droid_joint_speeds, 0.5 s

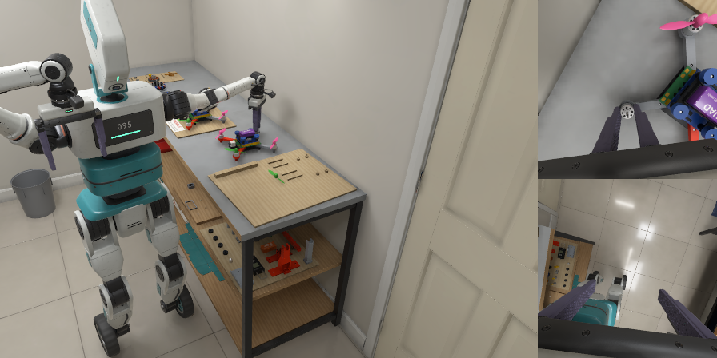R joints 155 42 -113 106 -39 102 -121, 318 -194 403, 0 0 -100, 0 -100 0, 128. L joints -61 45 102 48 -127 99 -58, -163 769 48, 0 -1 -100, 57 -82 0, 26. Torso joints 394. Base. Camera 1459 -402 1020, -66 52 -54, 60 80 3

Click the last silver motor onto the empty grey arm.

[0.00, -0.03, 0.01, -0.01, 0.01, 0.00, 0.01, 0.00, 0.05, 0.03, -0.08, -0.11, -0.01, -0.10, -0.04, 0.99, -0.001, 0.000, 0.000, 0.000]
